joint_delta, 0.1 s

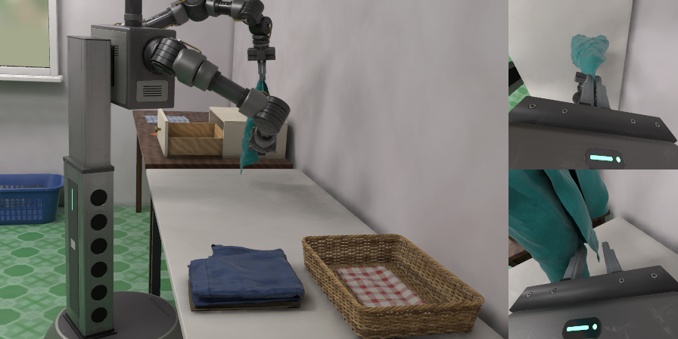R joints 59 39 -104 96 15 -13 -114, 604 -90 158, 63 70 -35, 74 -67 0, 33. L joints 123 -18 -121 54 -72 43 35, 594 -54 449, 12 0 -99, 79 -60 10, 2. Torso joints 813. Base. Camera -822 -2004 666, 57 79 -24, 82 -57 6

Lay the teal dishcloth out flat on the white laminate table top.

R499492501489499503502500 L500500500500500500500501 B500500500
